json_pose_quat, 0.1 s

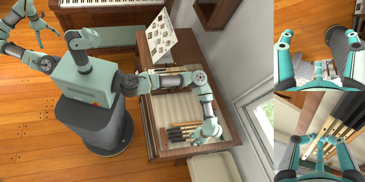R -29 -692 55, -1 0 -100, 92 40 -1, 6, tips 0 -16 145, 5 7 142, -6 7 142. L 289 453 301, 0 0 -100, 64 -76 0, 142, tips 0 82 147, 71 -41 147, -71 -41 147. Base. Camera -339 -325 1082, 47 8 -88, 27 -96 5
{"right": {"position": [-0.029, -0.692, 0.055], "rotation": [0.004, -0.547, -0.837, 0.001], "gripper": 0.006, "thumb": [0.000, -0.016, 0.145], "index": [0.005, 0.007, 0.142], "middle": [-0.006, 0.007, 0.142]}, "left": {"position": [0.289, 0.453, 0.301], "rotation": [0.000, 0.939, 0.343, -0.002], "gripper": 0.142, "thumb": [0.000, 0.082, 0.147], "index": [0.071, -0.041, 0.147], "middle": [-0.071, -0.041, 0.147]}, "base": [0.000, 0.000, 0.000]}

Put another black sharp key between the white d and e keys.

{"right": {"position": [-0.028, -0.692, 0.113], "rotation": [0.003, -0.547, -0.837, 0.000], "gripper": 0.013, "thumb": [0.000, 0.008, 0.131], "index": [-0.016, -0.009, 0.124], "middle": [0.015, -0.009, 0.124]}}
